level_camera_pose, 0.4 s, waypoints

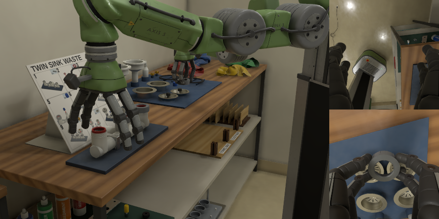R 88 396 1674, 0 100 0, -62 1 -79, 38, tips 18 -27 146, 18 27 146, -18 28 146, -18 -29 146. L -119 280 717, 0 100 0, -82 0 57, 126, tips 18 74 147, 18 -74 147, -18 -74 147, -18 74 147. Base. Camera 492, 0 31 95, 100 0 0
R522599669500600500438501421038t500500500i500500500m500500500r500500500 L470570429500600500418500557126t500500500i500500500m500500500r500500500 B500500500

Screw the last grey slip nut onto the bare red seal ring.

R509595644500600500478500402023t500510497i500484496m500484496r500516496
